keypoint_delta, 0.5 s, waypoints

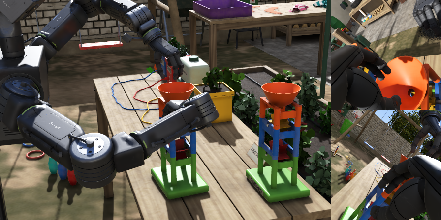R -6 516 1261, -24 86 45, -26 -50 83, 28, tips 13 19 104, 20 60 106, 5 60 105, -9 34 55, -18 33 50. L -6 424 1444, 9 99 -6, -81 11 58, 36, tips 13 -19 103, 20 -68 105, 5 -67 104, -8 -34 55, -18 -33 49. Base. Camera 795, -1 35 94, 100 4 0

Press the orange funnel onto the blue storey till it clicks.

R499500502502502495500498503t500499500i500500500m500500500r500500499l500500500 L420478556495500503503500498t499506501i501503500m501502501r500500501l500500501
